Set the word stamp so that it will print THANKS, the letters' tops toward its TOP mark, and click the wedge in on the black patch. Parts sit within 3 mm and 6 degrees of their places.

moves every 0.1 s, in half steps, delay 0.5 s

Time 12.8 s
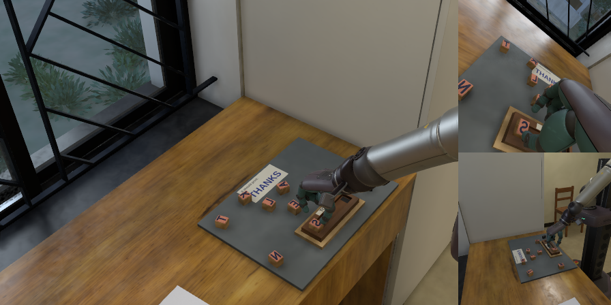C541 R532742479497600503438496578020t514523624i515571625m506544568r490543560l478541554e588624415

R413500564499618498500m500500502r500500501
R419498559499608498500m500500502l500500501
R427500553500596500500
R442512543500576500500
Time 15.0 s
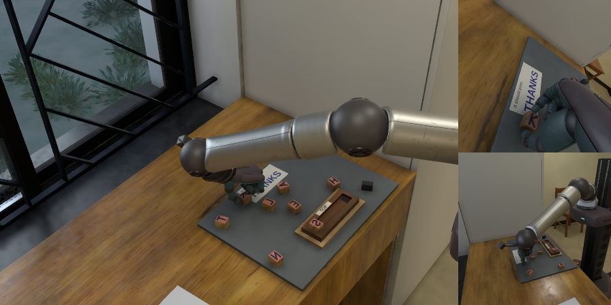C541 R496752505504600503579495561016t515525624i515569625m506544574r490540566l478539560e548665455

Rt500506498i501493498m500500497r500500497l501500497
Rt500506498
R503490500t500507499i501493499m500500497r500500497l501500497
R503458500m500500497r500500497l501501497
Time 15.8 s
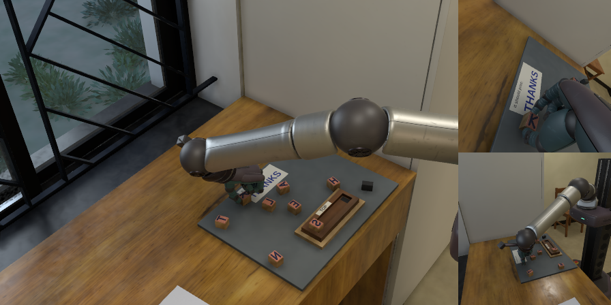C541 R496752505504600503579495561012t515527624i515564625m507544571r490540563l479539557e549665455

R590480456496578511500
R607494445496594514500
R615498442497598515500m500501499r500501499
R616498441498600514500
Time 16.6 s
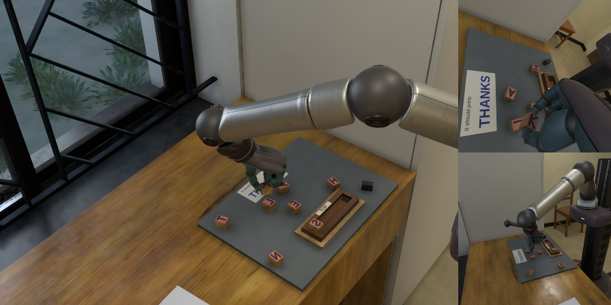C541 R513738495496600500599504510012t515527624i515564625m507544565r490541558l479541552e557644452

R558522470503552508500e508506440
R530532486502526503500e493520465
R515534496e485522484
R506524501
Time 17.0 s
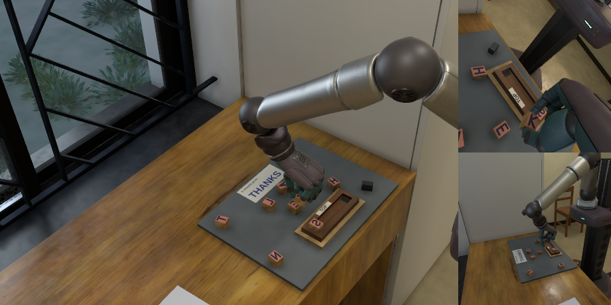C541 R533738485489599506588513454012t515527624i515564625m507545565r490542558l479541552e566632446

R503510500
hold
hold
Rt501508498i501491497m500500499r499501499
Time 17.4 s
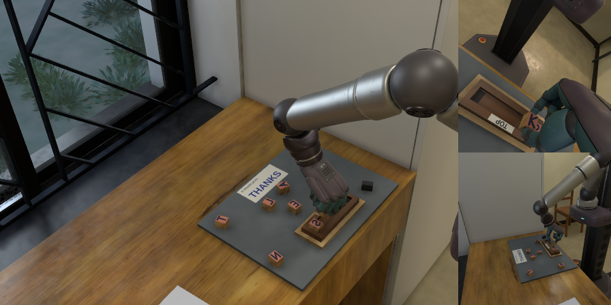C541 R540743481488599511574516435012t515527624i515564625m507545565r490542558l479541552e566633438

R502502496500502500500t501510498i501490497l500501499
R501506494498504501500r500501498
R501508492500506503500t501511497i502490497m500500499
R502508493r500501499
R502506493500502500500
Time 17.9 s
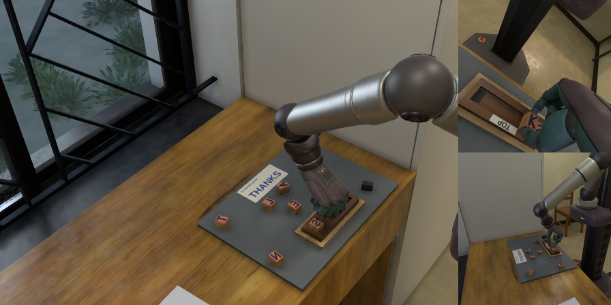C541 R540744481488599510574516435012t515527624i515564625m507545565r490542558l479541552e565634438

R502506496498500497500
R499504498495500494500e487520503
R498504504487500487500e476532514
R497504505482500481500
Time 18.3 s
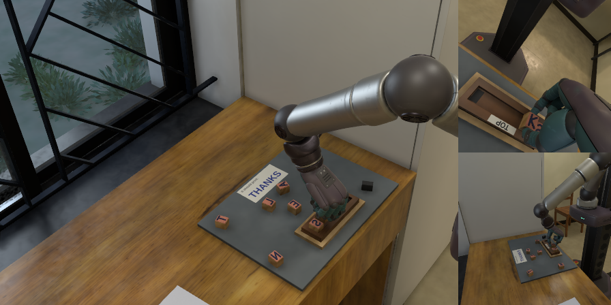C541 R540746480488599510572516433012t515528624i515564625m507545564r490543556l478542551e565634438

R495506507480500478500e461550528
R495508507482500481500e464550526
R495510504488500489500e474540513
R497508500
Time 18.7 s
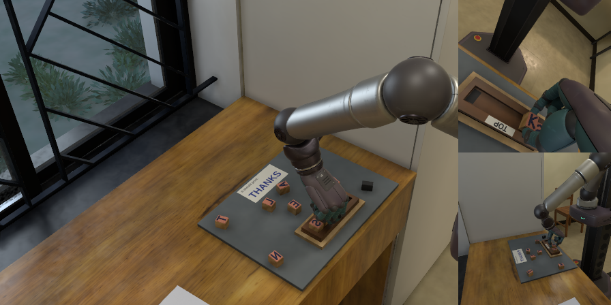C541 R540747479490599509572514432012t515527624i516564625m507545563r490543556l478542551e563637438

R499506498499500498500
hold
hold
hold
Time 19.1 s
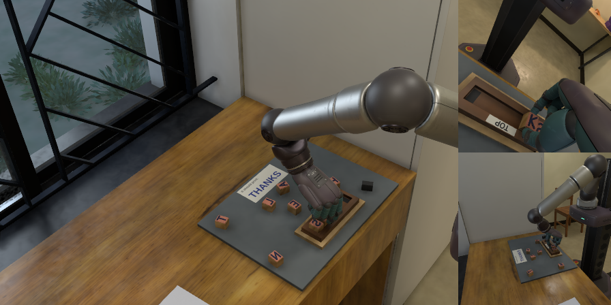C541 R539748480502600498573498432012t515527624i516563625m507545563r490543556l478542551e558645442

R502498499t500505499i500495499
Rt500499500i500499500
R502496499t500498500i500502500
R503492500t500496500i500504500
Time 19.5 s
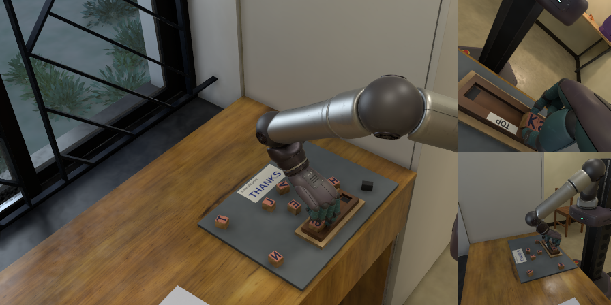C541 R538749480503600497573496432012t516528624i516564625m507545563r490543556l478542551e557646443

R503478500
R503462500500498500500i500503500m500500501e510486490
R498458497500486500500i500503500m500499505r500500503l500498504e511486481
R494462492500470500500t500499500i500503500m500500506r500498506l500499503e510492474
R483476485500438500500m499500506r500499504l501497504
R474488477500410500500m499500506r500497504l501499504
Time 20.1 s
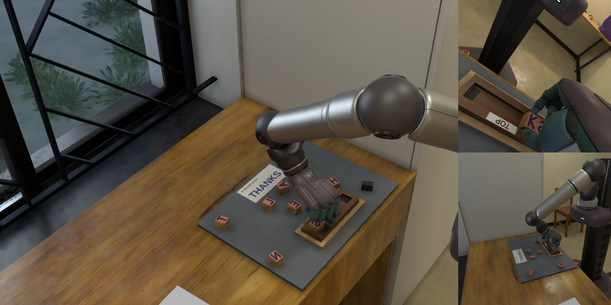C541 R538748480503600497573496432017t515524624i516567625m507545563r490543556l478542551e557645442

R466496471500390500500m500499505r500498504l500499504
R465500469500384500500
R465500469500384500500r500500502l500500502
R466498471500384500500r500501501
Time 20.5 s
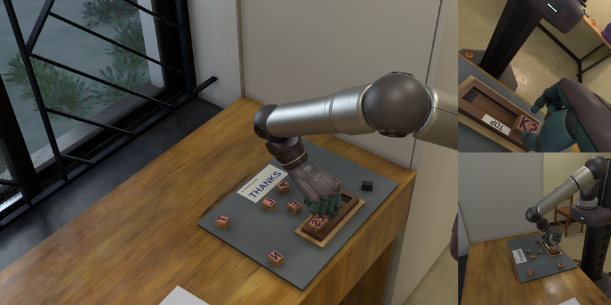C541 R537742479503600497580496440020t515523624i516570625m507544568r490542560l478540554e559643438

R468498469501382502500r500501501
R468498469501382502500
R467498468501382502500
R466498471503384500500
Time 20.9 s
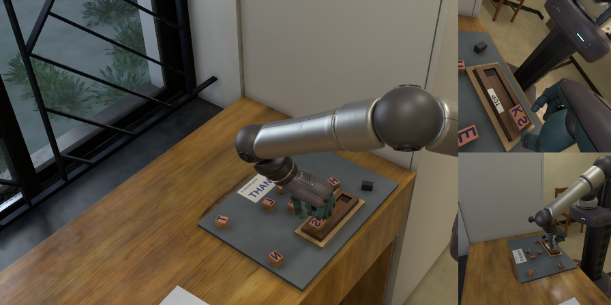C541 R532741474504600499600496499020t515522624i516571625m507543574r490540565l478539559e563643428

R466498471503384500500
R468498469501382502500
R468498469501382502500
R468498469501382502500
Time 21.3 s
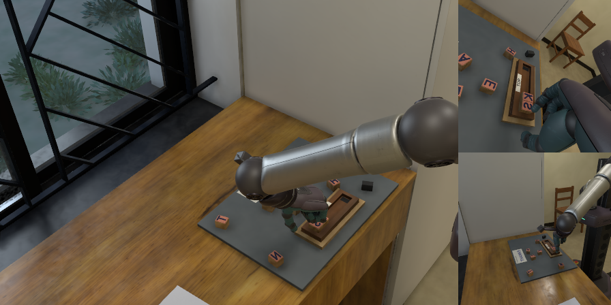C541 R525741469503600502577496563020t515522624i516571625m507543574r490540566l478539560e571639416

R468498472501384502500
R470500472500388503500
R477512477498410501500
R485526484498436501500
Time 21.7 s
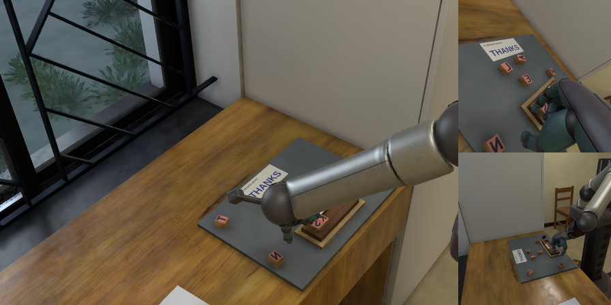C541 R519741464501600504518496598020t515522624i516571625m507543574r490540566l478539560e582633410

R492538493498466501500
R497544500
R501544502
R502540503
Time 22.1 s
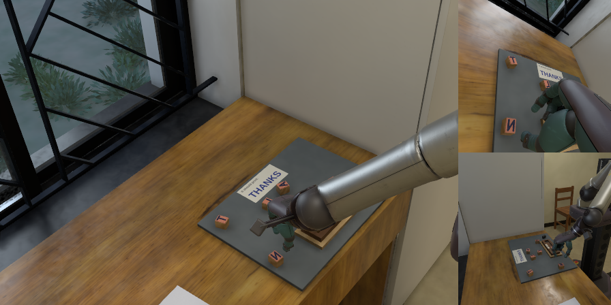C541 R513741459498600504452495587020t515522624i516571625m507543574r490540566l478539560e588627411

R502526503
hold
hold
R503498500
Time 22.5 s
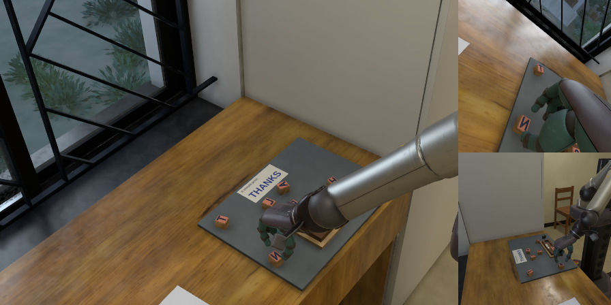C541 R511748457497600503434496575020t515522624i516571625m507543574r490540566l478539560e584632409

hold
Rt500504500i500496500
hold
hold
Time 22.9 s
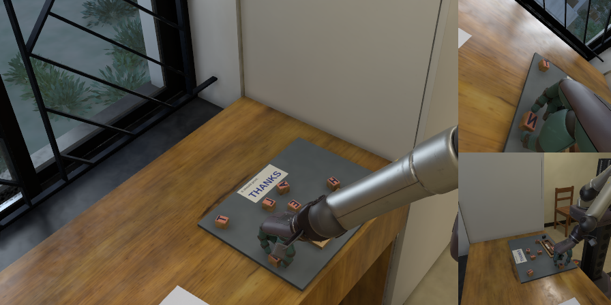C541 R511752457497600503434495575020t515522624i516571625m507543574r490540566l478539560e583635407

Rt499503500i499496500
hold
Rt500503500i500496500
Rt501500500i500499500
Rt501504499i501495498m500500499r500500499l500500499
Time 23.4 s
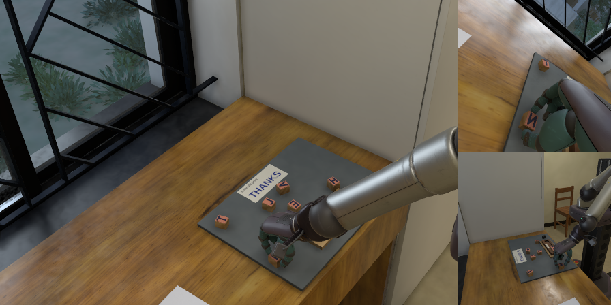C541 R511752457497600503434495575015t515526624i516568625m507543574r490540566l478539560e583635407

R501494502t501506499i501493498m500500497r500500497l501500497
R501464502t500507499
R504430502m500500497r500500497l501501497
R513418510499498498500m500500497r500500497l501500497
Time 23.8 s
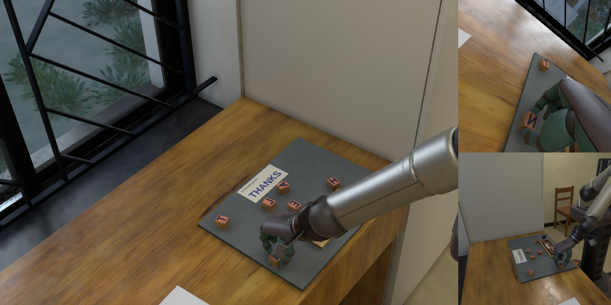C541 R511752457497600503434495575013t515527624i515566626m507543574r490540566l478539560e583635407

R529428523498496497500m500500497l500500498
R553458550494494492500m500500497r500500497l500500498
R574480571490492490500
R591494586487490487500m500500497r500501498l500501498
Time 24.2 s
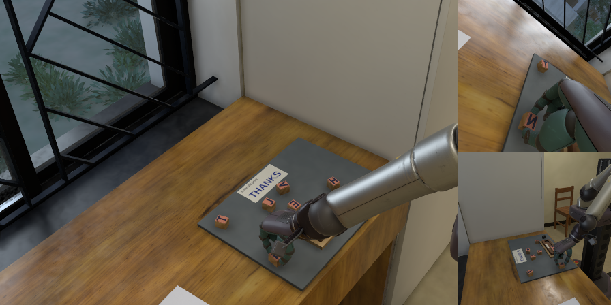C541 R511747458497600503434495575011t515528624i515565625m507544571r490540563l479539557e585631409

R598498591486490488500
R598498591486488486500
R595502588487490487500m500501499r499501499l500501499
R576510570488490489500
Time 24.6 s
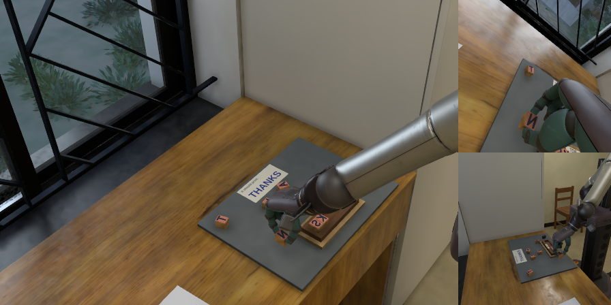C541 R518738464500600500432500573011t515528624i515565625m507544567r490540559l479539554e591619420

R554520549
R528528526496496495500
R514532512
R505524503
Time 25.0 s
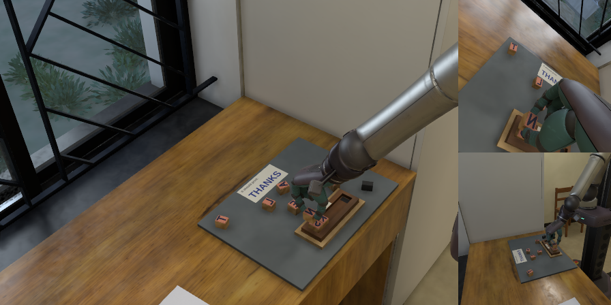C541 R535738479508599492428511568011t515528624i515565625m507544565r490541558l478540552e594610440

R503512500
hold
hold
Rt501508498i501492498
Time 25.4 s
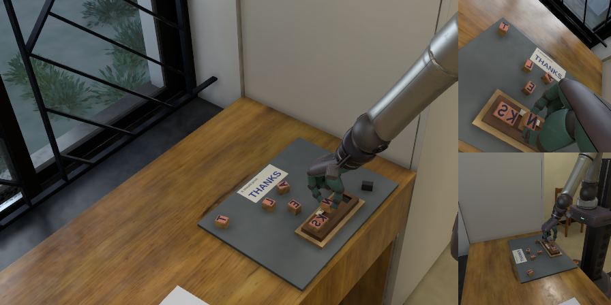C541 R542742486512599489426516565012t515528624i515565625m507545565r490542558l478541552e591610449

R500504500499500498500t501510497i501490498m500500499r500501499
R496508498496500498500
R496510498495500497500t501511497i502489497l500501499
R496508498m500500499r500501499
R497506500
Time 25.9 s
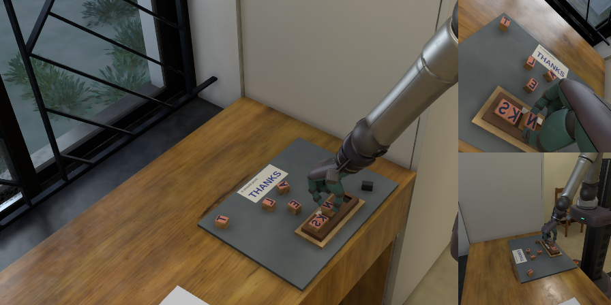C541 R542744486512599489426516566012t515528624i515565625m507545565r490542558l478541552e590611448

R499506498502500503500i501489497
R503506498506500508500
R508506494514500514500
R509504493518500519500
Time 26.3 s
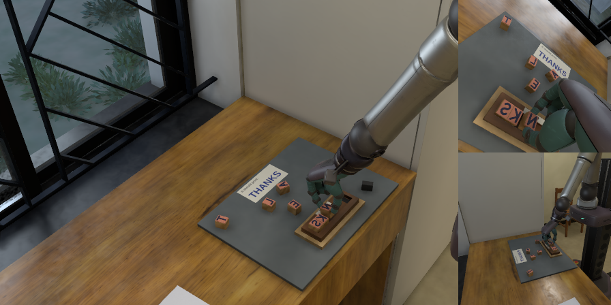C541 R541746485514598487427519565011t515529624i515565625m507545564r490543557l478542551e588611452

R511504491519500521500
R508504494516500520500
R505506496511500514500
R500506497
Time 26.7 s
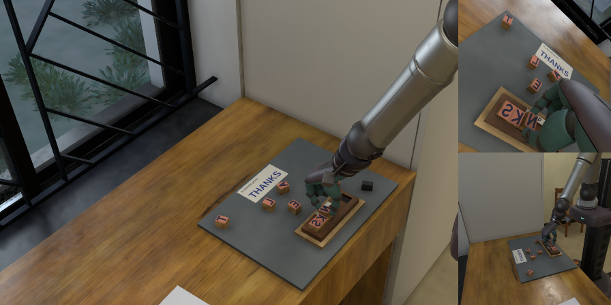C541 R541747485512599489426516565011t515528624i515564625m507545563r490543556l478542551e586614444

hold
R502502499
hold
hold
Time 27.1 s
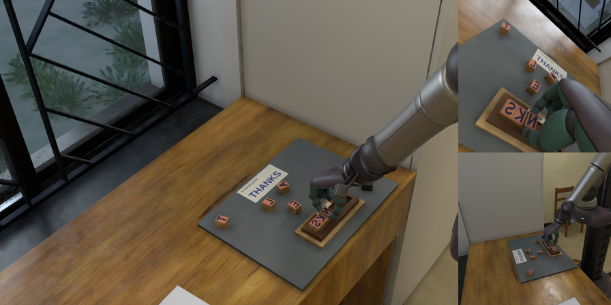C541 R542748484500600499425501566011t515529624i515565625m507545563r490543556l478542551e582623423

hold
Rt501507498i501493498
R503498500t500502500i500498500
R503496500t500498500i500502500
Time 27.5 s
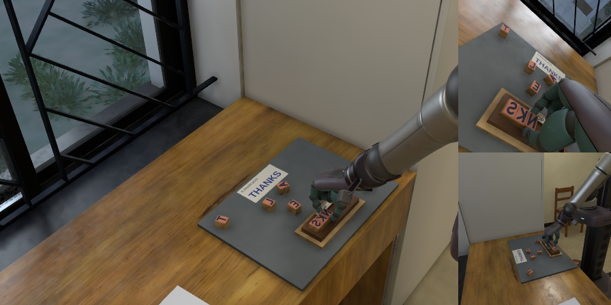C541 R541749484498600501425498566011t515529624i515565625m507545563r490543556l478542551e582625421

R501492502t500496500i500503500
R501478502t500495500i500506500m500500501r500499501l500500501
R500464503500498500500t500495500m500499505r500498503l501498503
R495458509500488500500t500497500m500498507r500497504l501497504
R485464522501474502500m499499507r500499506l500499503
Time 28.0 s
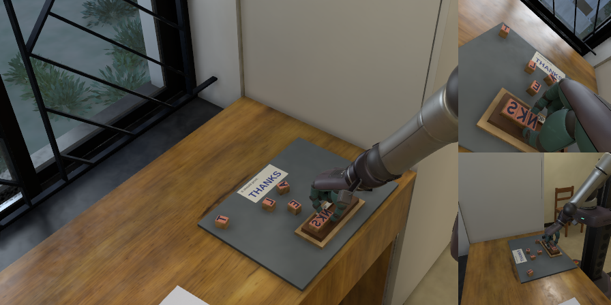C541 R541748484498600501425498566013t515527624i515566626m507545563r490543556l478542551e582624421

R468478543501450502500m499500506r500499505l500500502e485474594
R453490563501428502500m500500502r500500504l500500502e460490624
R441496577501408502500m500500502e444508642
R436498587501398504500m500501502r500500502l500500502e437526642
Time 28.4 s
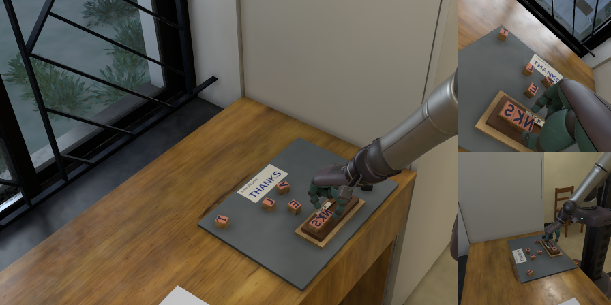C541 R541744484499600501424499565020t514522624i515572626m507543567r490541559l478540554e586619425

R436498589499394506500e432548633
R436500589498394504500l501500502e429566623
R449510577498408501500
R464524557498432501500
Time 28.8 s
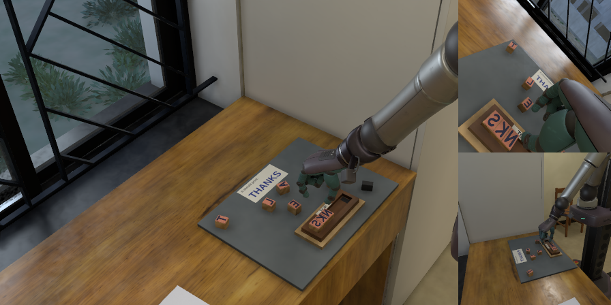C541 R533741493498600501406497533021t514522624i515572626m506543572r490540564l478540556e582617443

R482536532498460501500l500499501
R493542513
R500544503
R502542499
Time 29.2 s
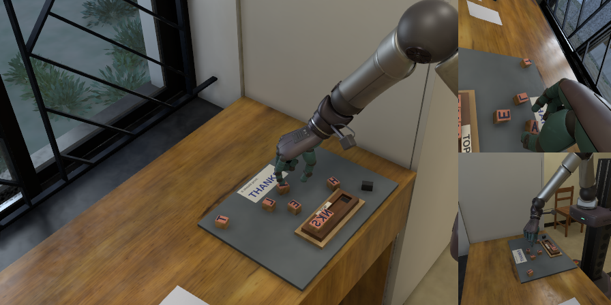C541 R522741508495600499404495473021t514522624i515572626m506544574r490540566l479540558e570626464

R503532500
hold
hold
hold
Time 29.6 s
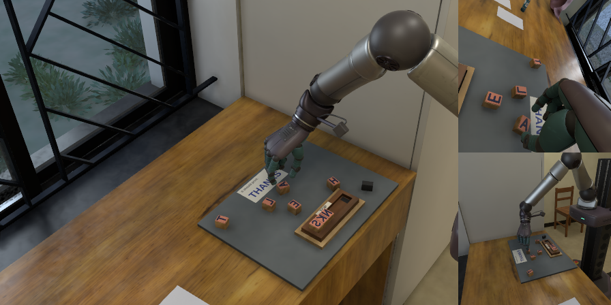C541 R519748512496600498410495456021t514522624i515572626m506544574r490540566l478539559e565634471

Rt500501501i500497500
Rt500504501i500494500
Ri500494500
Rt500506500i500494500
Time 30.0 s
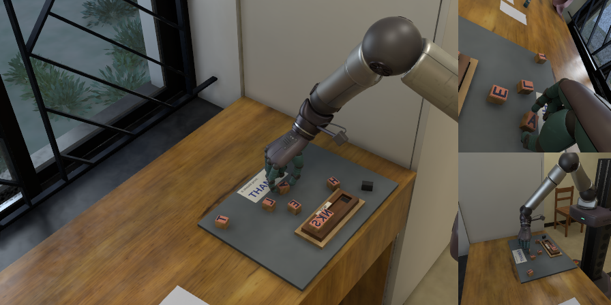C541 R519752512495600498410495456021t514522624i515572626m506544574r490540566l478539559e563637473

Rt500506500i500494500
Rt500506500i500494500
Rt501504499i501495499
Rt501508497i501492497m500500498r500500498l501501498
Ri501492497m500500497r500500497
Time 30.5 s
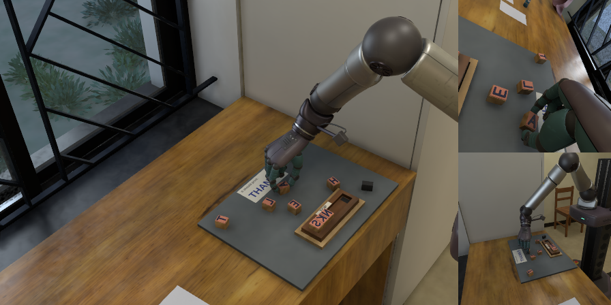C541 R519752512495600498410495457014t515526625i515566626m506544574r490540566l478539559e563637473

R503474500t501511498i501490498m500500497l501501497
R503438500m500500497r500500497
R508416494500508500500
R519422485500520497500m500500497r500500497l500500498
R537448466501548492500
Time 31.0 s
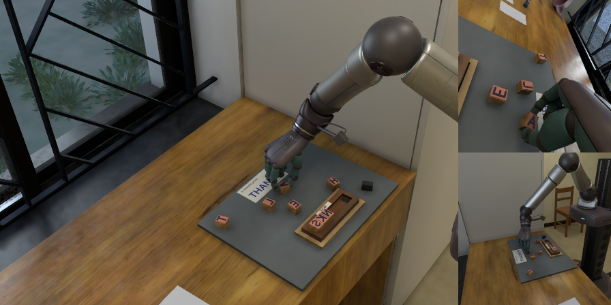C541 R519752512495600498410495457012t515527625i515564626m506544573r490540565l479539558e563637473

R556472448502576486500i502490497m500500497r500500497l500500498e558432406
R573490434501596482500e569432391
R582498430499604480500m500500497r500501498l500501498e576438393
R577500436499596483500
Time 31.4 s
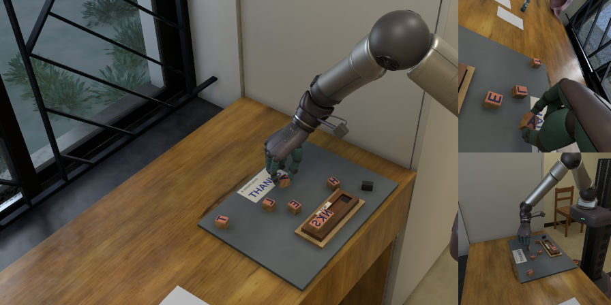C541 R520743511495600498409495459011t515528625i515564626m506544570r490540562l479540556e568629469

R566500448498582484500
R556500455497570487500r500502499
R549504461496560488500e553468499
R541514468495552491500e533480509
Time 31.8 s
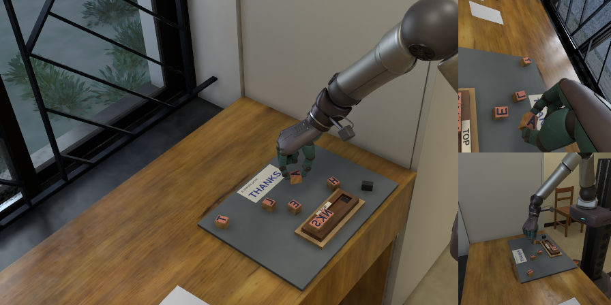C541 R529738503503600499400503501011t515528625i516564626m506544567r490540559l479540554e579617452

R533526477497540492500e500502490
R520536487498524497500e461534441
R509534493e446546425
R502522499e459538446
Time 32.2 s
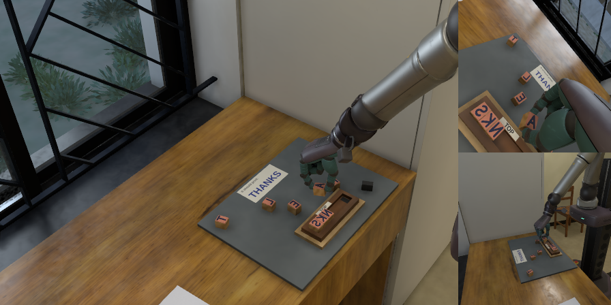C541 R540738493510599494413512548011t515528625i516564626m507544565r490542557l478541552e591611445

Re483518478
hold
hold
hold
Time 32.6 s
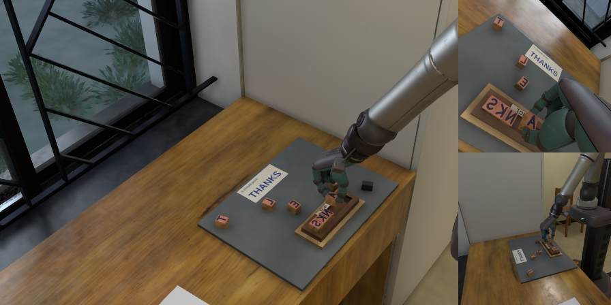C541 R546743489512599489426517565011t515528625i516564626m507544565r490543557l478541552e588614439

R502500499t501513496i501488496
R499504498502502499500t501514496i501486496m500501499l500501499
R496508498i502486496r499500499
R494510499m500501498
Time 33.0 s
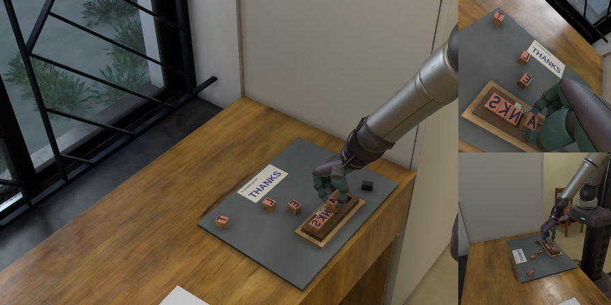C541 R545744489512599489426516566011t515528625i516564626m507544565r490543557l478541552e585616436

R497508500r500501499
R500508500
R502504499504500505500
R505506496510500510500
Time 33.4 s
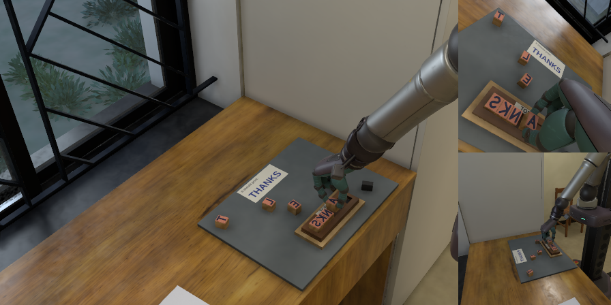C541 R545745489512599489427516566011t515528625i515564626m507545564r490543557l478542552e585616436

R508504494516500518500
R509506493520500522500
R508504494520500522500
R503504495514500517500
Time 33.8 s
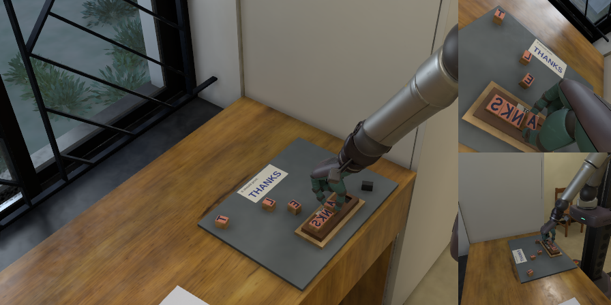C541 R544747489512599490427516566011t515528625i515564626m507545563r490543556l478542551e583619434

R502506496507500509500
R500506497
hold
hold
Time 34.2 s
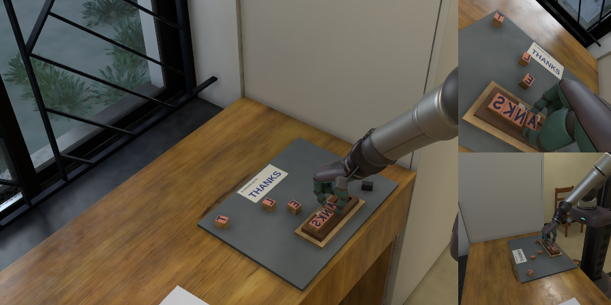C541 R545748488503600498426503567011t515528625i515564626m507545563r490543556l478542551e580633412

Rt502512497i502487496
R502500499t501506499i501494499
R502498499t500499500i500501500
R502494499t500497500i500502500
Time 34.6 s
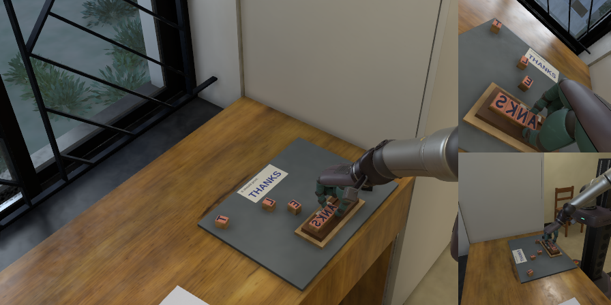C541 R545749487497600503426496567011t514528625i515564626m507545563r490543556l478542551e580639405

R501480502t500495500i500504500
R503462510500502500500t501494499i500507499m500500502r500499502l500499501
R513458551500514500500t501497499i500505499m500499506r500498506l501498505
R523464599500528503500t501499500r500499504l500499503e476460576
R530484637500540503500i500499500m500500506r500498506l501499505e441490590
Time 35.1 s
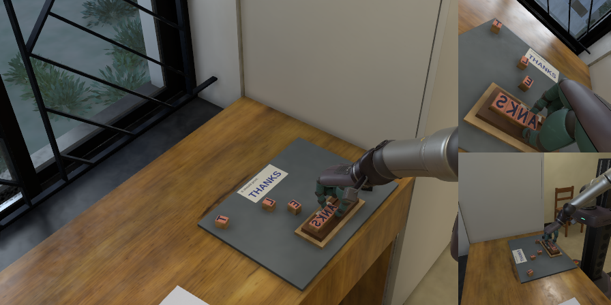C541 R544748487498600503426496567014t514527625i515566626m507545563r490543556l478542551e580639406

R531502642500542503500i500499500m500500505r500499505l500499504e427514588
R524514601501530502500m500499505r500498503
R514518550r500500502
R506512513l501500501
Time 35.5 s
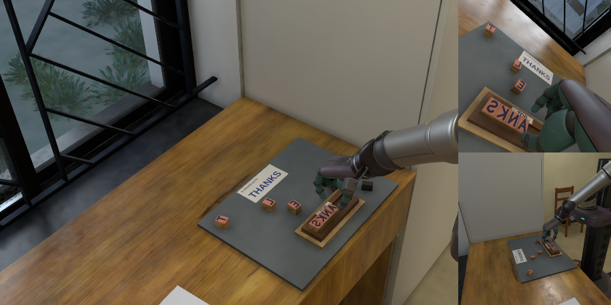C541 R546742494497600503431496572021t515522624i515572625m507544567r490542561l478540555e581631413

R503506500
R503500500500500500500
hold
hold
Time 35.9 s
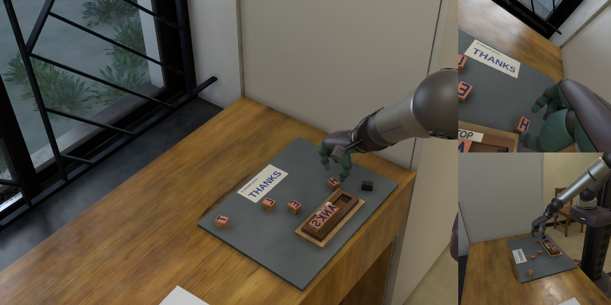C541 R550744513497600504446495584020t515522625i515571625m507544573r490540565l478539559e571634425

R504520502
R502540503
R504546505
R502536503500502500500
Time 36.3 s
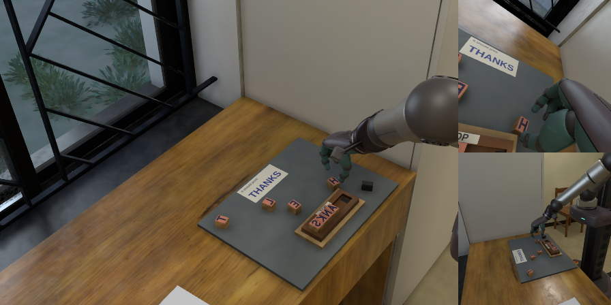C541 R550745513497600504446495584020t515522625i515571625m507543574r490540566l479539559e570635425

R504520502
hold
Rt500501500
R502502499
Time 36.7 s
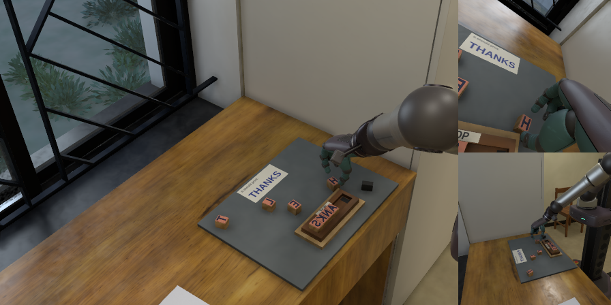C541 R550750513497600504446495584020t515522625i515571625m507543574r490540566l479539559e566641424

hold
hold
hold
R500500500
